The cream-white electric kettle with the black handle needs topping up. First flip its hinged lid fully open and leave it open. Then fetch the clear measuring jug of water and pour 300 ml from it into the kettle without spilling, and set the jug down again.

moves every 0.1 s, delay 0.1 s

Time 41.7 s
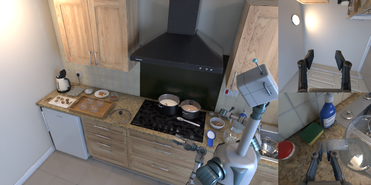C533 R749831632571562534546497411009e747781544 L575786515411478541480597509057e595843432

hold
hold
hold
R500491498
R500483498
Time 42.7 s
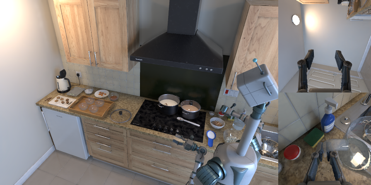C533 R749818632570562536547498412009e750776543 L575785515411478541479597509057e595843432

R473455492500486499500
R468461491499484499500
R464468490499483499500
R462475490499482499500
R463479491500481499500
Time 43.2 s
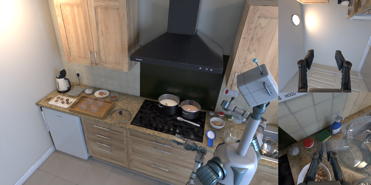C533 R734797629559562552567498426009e754769540 L575785515411478541479597509057e595843432

R463482491500481499500
R462485490499481499500
R463487489499482499500
R462487489499481499500
R463489489500482498500
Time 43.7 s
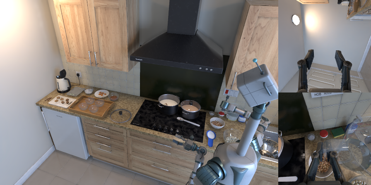C533 R715789625538561569588499453009e756767539 L575785515411478541480597509057e595843432

R463489489500482498500
R463491489499482499500
R462491489499481499500
R461492488500481499500
R462492488501482498500
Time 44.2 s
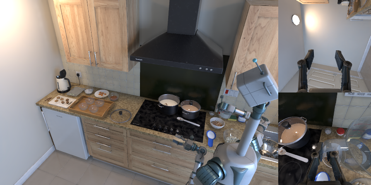C533 R695786621513562578599498485009e755767540 L575785515411478541480597509057e595843432

R462493488501482498500
R462493488500482499500e493500506
R462493487500482499500
R461493486501481498500
R461493486501481498500
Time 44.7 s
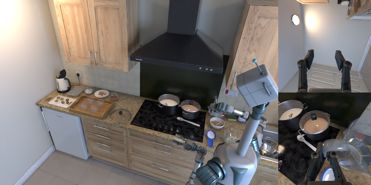C533 R672783615483561577597498523009e751768543 L575785515411478541480597509057e595843433

R461493486500482499500
R461493485500483499500
R463494485501484498500
R468493486502486498500
R473493488501488499500
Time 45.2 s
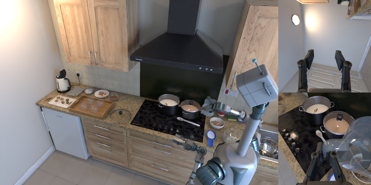C533 R651782609460562568585498552009e744771548 L575785515411478541480597509057e595843433

R480492490501491499500
R486494492501494499500
R493495494
R498496496
R500496497502500498500
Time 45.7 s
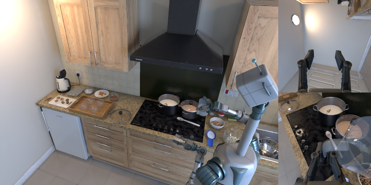C533 R643780606452562562578499562009e741772550 L575785515411478541480597509057e595843433

hold
hold
hold
B501500500
B504502500
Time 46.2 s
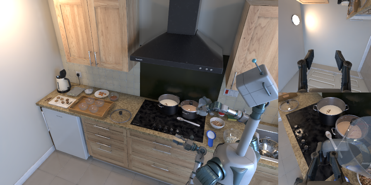C533 R643780606452562562578498562009e740772550 L575785515411478541480597509057e595843433

R500497498502500498500 B508505500
B511507500
B513509500
B516511501
B520513501
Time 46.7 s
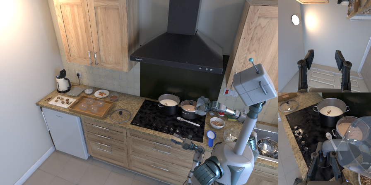C533 R638781609453562563578497562009e733773553 L569785518411478541480597509057e588843435

B523515501
B526516501
B528518501
B531519501
B534522501
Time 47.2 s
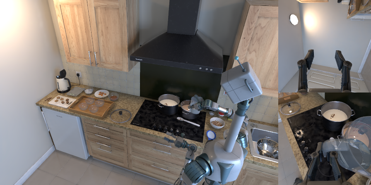C533 R624780614452562563578497563009e721773558 L556786523411478540480598509057e576843440

B536523501
B539525501
B541527501
B544528501
B546529501
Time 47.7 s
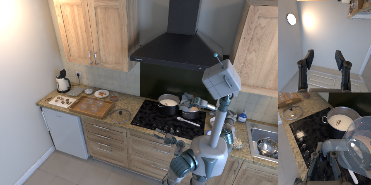C533 R602780623452562562578497563009e699773568 L534785532411478540479597509057e555843450

B548531502
B549532502
B551533502
B554535502
B556536502
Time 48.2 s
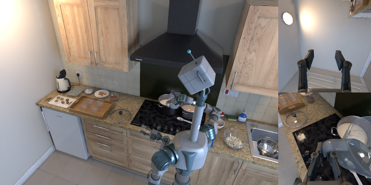C533 R572780635452562562577497563009e670772581 L505785544411478539479597509057e526843461

B558537501
B559538501
B560539502
B561540502
B562540502
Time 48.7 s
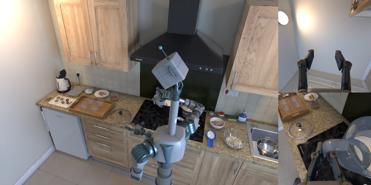C533 R537780650451562562577497564009e635773596 L470785558411478539479597508057e492843475

B563541502
B563541502
B565542502
B566542502
B565542502
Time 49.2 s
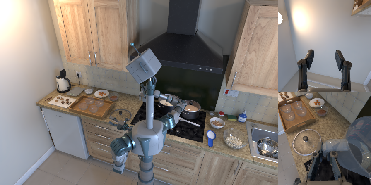C533 R499780664451562562576497564009e597772611 L433785572410478538479597508057e455843490

B565542502
B565542502
B565541502
B564541502
B565542502
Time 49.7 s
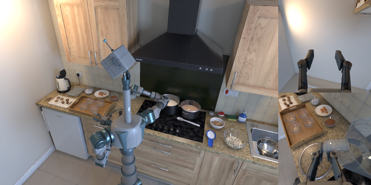C533 R454780681450562561576497565009e550772631 L389785589410478537479597508057e409843508

B564542502
B564541502
B562540502
B561540502
B560539502
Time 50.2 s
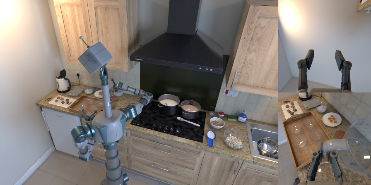C533 R419780695450562561576497565009e519772643 L354786602410478537479598508057e378843520

B559538502
B556536502
B555535502
B554535502
B553534502
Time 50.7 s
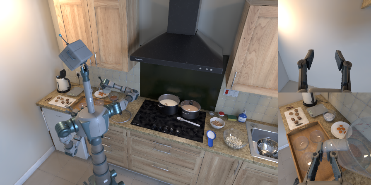C533 R383780708450562560575497566009e484772657 L319786614409478536479598508057e344843533

B550532502
B548531501
B546530501
B545529501
B542527502
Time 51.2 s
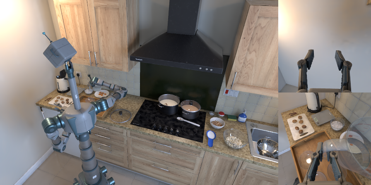C533 R353780719449562560575497566009e453772668 L289785625409478536479597508057e314843544

B539525501
B536523501
B534522501
B532520501
B528518501
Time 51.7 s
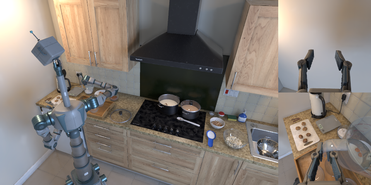C533 R327780728449562560574497567009e426772679 L264785634409478535479597508057e288843553

B525517501
B523515501
B520513501
B517511501
B514509500
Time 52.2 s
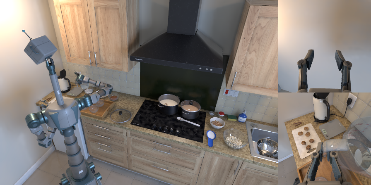C533 R313780733449562560574497567009e414772683 L250785638409478535479597508057e276843557

B511507500
B508505500
B505503500
hold
hold
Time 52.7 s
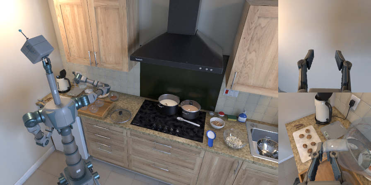C533 R307780735449562560574497567009e408772685 L244786641409478535479598508057e270843560

hold
B503502501
B511505505
B522511510
B533516515
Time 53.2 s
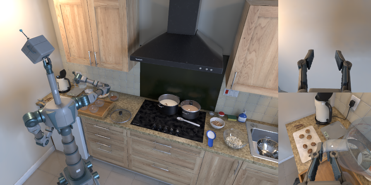C533 R304780736448561559574497568009e401772689 L242785641409477534478597507057e266843561

B542522519
B549525522
B555528525
B558528527
B560529528
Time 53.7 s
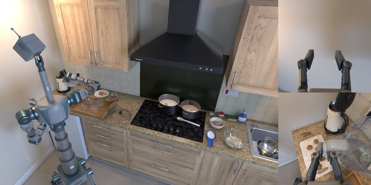C533 R269780745444562555569497573009e372773704 L214786645406478528479598506057e245843566

B558528527
B554527525
B549525523
B542521520
B532516515
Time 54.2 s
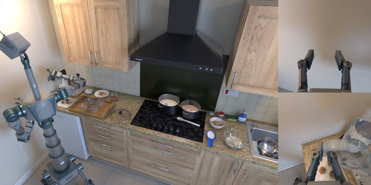C533 R221781753439562550561497579009e330772721 L176786648404478518478598504057e216843573

B523511511
B512506506
hold
hold
hold
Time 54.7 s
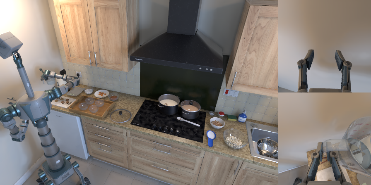C533 R205780754437562548558497581009e315772726 L163786648404478515478598503057e206843575

hold
hold
hold
hold
hold
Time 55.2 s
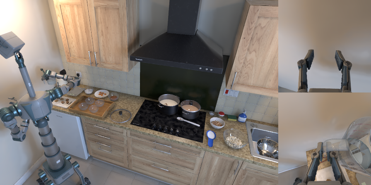C533 R205781754437562548558497581009e314772726 L164785648404478515478597503057e206843574

hold
R500497499
R498499502499500501500
R494500505497499503500
R490502511494498505500
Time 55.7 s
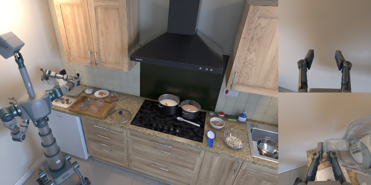C533 R204781755436562546558500581009e314773726 L164785648404478515478597503057e206843574

R487504515491498506500
R485505519488498507500
R486502520488498508500
R492493518487499509500
R501483515487500509500
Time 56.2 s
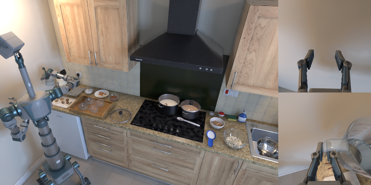C533 R197784765425560529552527581009e310776727 L164786648404478515478598503057e206843574

R507477513487500509500
R511475513487500509500
R511475514488500508500
R511477514489500508500
R510479514489500508500
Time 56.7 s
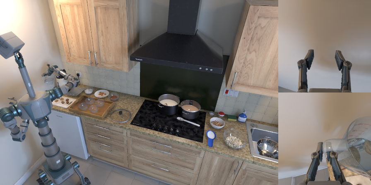C533 R200775773416552514546553571009e310775727 L164785648404478515478597503057e206843574

R510483513490501506500
R509484512491501506500
R509485510492500506500
R507488507493500505500
R505489505494500504500
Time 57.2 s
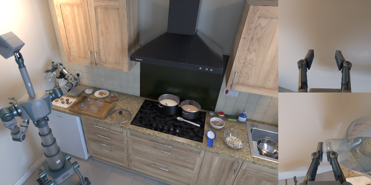C533 R206767781409541504536574557009e307775727 L164785648404478515478597503057e206843574

R503491502496500503500
R503492501497501502500
R503493501497501502500
R503493501497500502500
R502494500498500502500
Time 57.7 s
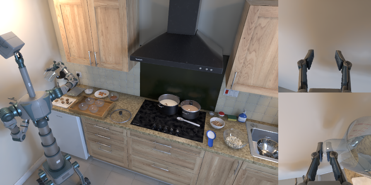C533 R207764784407537501532580550009e306775728 L164785648404478515478597503057e206843574

R502494500498500502500
R502494499498500502500
R502494499498500501500
R502494500498500501500
R502494500498500502500
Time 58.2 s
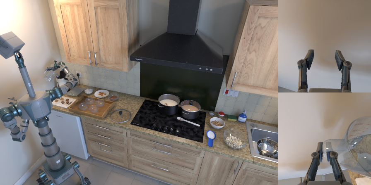C533 R208762785406534499530584546009e305775728 L164785648404478515478597503057e206843574

R502494500498500502500
R502494500497500502500
R503494500497500502500
R503494500498500501500
R503494500498500501500
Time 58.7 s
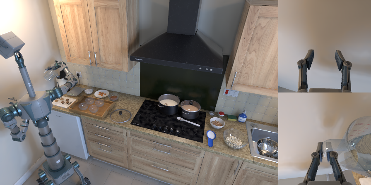C533 R209761786405530497526587542009e304775728 L164785648404478515478597503057e206843574

R502494501498500502500
R502494501498500502500
R502494500498500502500
R503495500498501502500
R503495500498500501500
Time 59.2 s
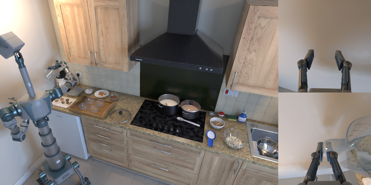C533 R210760788404527496524590538009e303775728 L164785648404478515478597503057e206843574

R503494500497500501500
R502494500497500502500
R502495500498500502500
R502495501498500502500
R502495501498500502500
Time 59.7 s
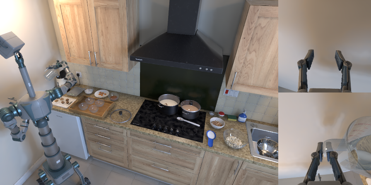C533 R211758789403524495521592533009e302775728 L164785648404478515478597503057e206843574

R502495500498500501500
R503495500497500501500
R503495501497500502500
R503495501498501502500
R502495500498501502500
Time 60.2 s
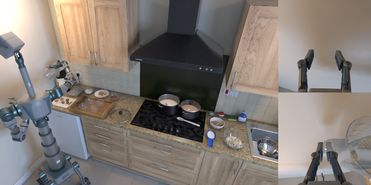C533 R212757791402520493518594528009e300774728 L164785648404478515478597503057e206843574

R502496500498500501500
R502496500498500501500
R501496499499500501500
hold
hold
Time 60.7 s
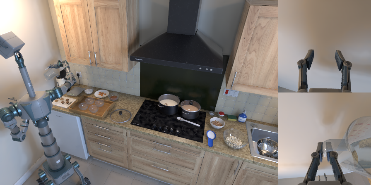C533 R213756793402518493516596525009e300774729 L164785648404478515478597503057e206843574

hold
hold
hold
hold
hold
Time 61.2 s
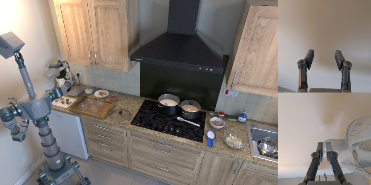C533 R213756793402518493516596525009e300774729 L164785648404478515478597503057e206843574

hold
hold
hold
hold
hold
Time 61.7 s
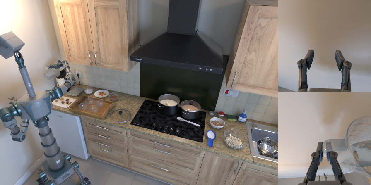C533 R213756793402518493516596525009e300774729 L164785648404478515478597503057e206843574

R500497495
hold
hold
hold
hold
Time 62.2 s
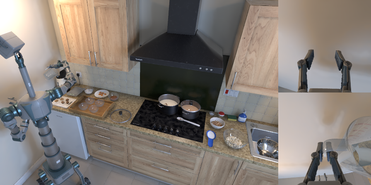C533 R213756792402518493516596525009e300774729 L164785648404478515478597503057e206843574

R499499495502500499500
R497501491505500497500
R495504487509500495500
R493506485511500493500
R492509483513500492500
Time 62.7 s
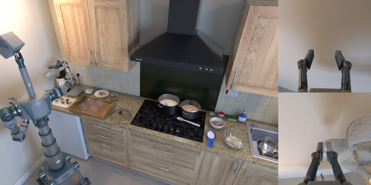C533 R211758790403523495520593532009e302775728 L164785648404478515478597503057e206843574

R490512482515500491500
R490513481515500490500
R489514479515499490500
R489514479516499490500
R489515479516500491500
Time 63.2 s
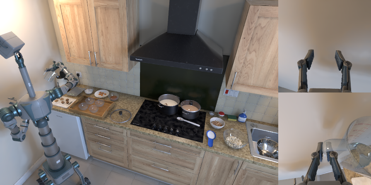C533 R206766781408540503535576555009e307775727 L164785648404478515478597503057e206843574

R490515479516500491500
R492516481515499491500
R494517483515498491500
R494518484516498490500
R494518484516498490500
